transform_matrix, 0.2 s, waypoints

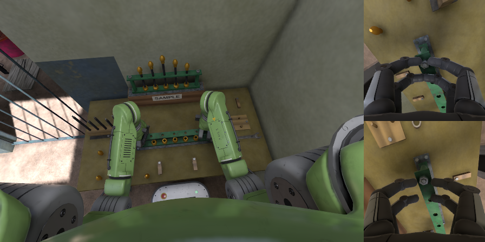R 394 -150 123, 0 0 -100, -97 26 0, 24, tips 19 -20 131, 18 20 131, -18 20 130, -18 -19 130. L 387 156 120, 1 1 -100, 93 -38 1, 10, tips 19 13 131, 18 -13 131, -18 -5 129, -18 5 129. Base. Camera 94 -3 881, 43 -5 -90, -11 -99 0
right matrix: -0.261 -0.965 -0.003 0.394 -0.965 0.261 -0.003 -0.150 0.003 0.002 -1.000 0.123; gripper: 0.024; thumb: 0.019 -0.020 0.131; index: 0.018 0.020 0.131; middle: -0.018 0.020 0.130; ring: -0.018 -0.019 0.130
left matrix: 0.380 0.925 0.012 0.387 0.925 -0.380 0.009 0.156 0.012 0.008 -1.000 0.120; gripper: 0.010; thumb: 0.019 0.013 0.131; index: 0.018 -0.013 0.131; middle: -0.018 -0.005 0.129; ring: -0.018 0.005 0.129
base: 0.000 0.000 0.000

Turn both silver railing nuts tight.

right matrix: 0.197 -0.980 -0.002 0.386 -0.980 -0.197 -0.005 -0.151 0.004 0.003 -1.000 0.123; index: 0.018 0.020 0.130; ring: -0.018 -0.019 0.129
left matrix: 0.373 0.928 0.002 0.385 0.928 -0.373 -0.004 0.150 -0.003 0.004 -1.000 0.118; gripper: 0.000; thumb: 0.018 -0.005 0.117; index: 0.018 0.016 0.108; middle: -0.018 0.020 0.109; ring: -0.018 -0.020 0.109
